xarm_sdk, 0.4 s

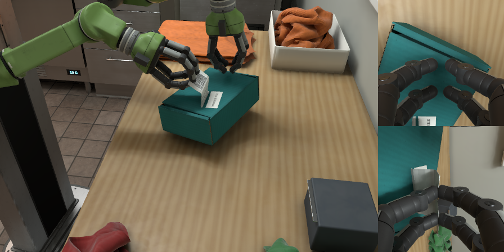R 505 -9 168, 90 6 -42, 42 3 91, 0, tips 18 -8 144, 18 2 144, -18 1 144, -18 -9 144. L 567 116 138, 15 1 -99, 99 7 15, 7, tips 18 12 146, 18 -12 147, -18 -11 146, -18 11 146. Base. Camera 709 -727 613, -22 75 -63, 96 28 0
right.set_servo_cartesian([505.1, -8.8, 168.0, 114.9, 0.1, 94.1])
right.set_gripper_position(0)
right.move_thumb(18.1, -8.2, 144.3)
right.move_index(18.4, 2.0, 144.0)
right.move_middle(-18.4, 1.1, 143.7)
right.move_ring(-18.4, -9.3, 143.9)
left.set_servo_cartesian([567.1, 116.0, 137.6, 171.1, -0.2, 94.2])
left.set_gripper_position(50)
left.move_thumb(18.4, 11.7, 146.2)
left.move_index(18.4, -11.7, 146.7)
left.move_middle(-18.4, -11.4, 146.4)
left.move_ring(-18.4, 11.0, 146.4)
base.move(0.0, 0.0, 0.0)

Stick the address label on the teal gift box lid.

right.set_servo_cartesian([504.9, -9.0, 165.2, 116.5, -0.1, 94.1])
right.move_thumb(17.4, 14.8, 129.8)
right.move_index(19.4, -27.9, 122.0)
right.move_middle(-17.4, -27.0, 123.6)
right.move_ring(-17.4, 14.7, 131.6)
left.set_servo_cartesian([568.8, 109.9, 136.9, 171.2, -0.2, 91.7])
left.set_gripper_position(49)
left.move_index(18.4, -11.9, 146.7)
left.move_middle(-18.4, -11.3, 146.4)
left.move_ring(-18.4, 11.3, 146.5)
base.move(0.1, 0.1, 0.0)
